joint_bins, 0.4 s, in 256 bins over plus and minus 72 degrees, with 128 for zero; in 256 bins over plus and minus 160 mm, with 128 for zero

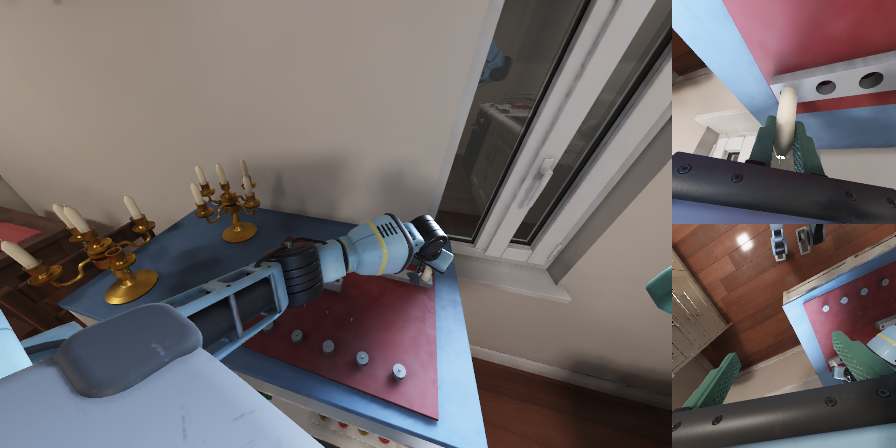R joints 139 34 -67 109 127 -115 89, 335 -147 479, 0 0 -100, 0 100 0, 110. L joints 89 4 -68 49 47 -62 25, 715 32 81, 48 -16 -86, 31 95 0, 20. Torso joints 447. Base. Head 30 36. Camera 166 44 586, 70 40 -59, 50 -87 0

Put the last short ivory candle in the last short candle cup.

128 128 128 128 128 128 128 255 127 145 132 160 127 108 144 1 128 128 128 128 128 128
